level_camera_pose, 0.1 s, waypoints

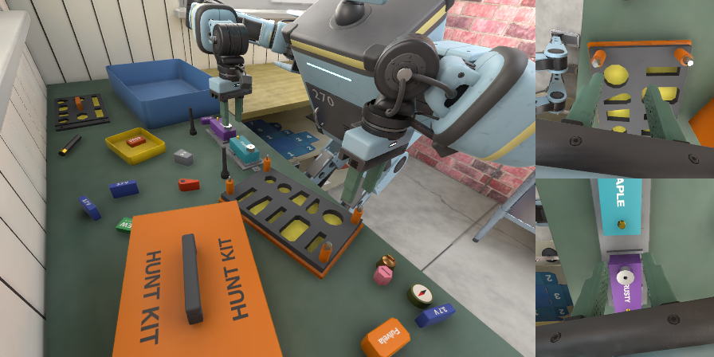R -83 327 684, 0 100 -1, -72 0 -69, 36. L 183 281 338, 1 100 0, -83 1 -56, 45. Base. Camera 419, 4 62 78, 100 -7 0
R479582421500600499428500431036 L546570334501600500417501444045 B500500500

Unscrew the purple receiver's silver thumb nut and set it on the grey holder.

R475584427501600500423500436037
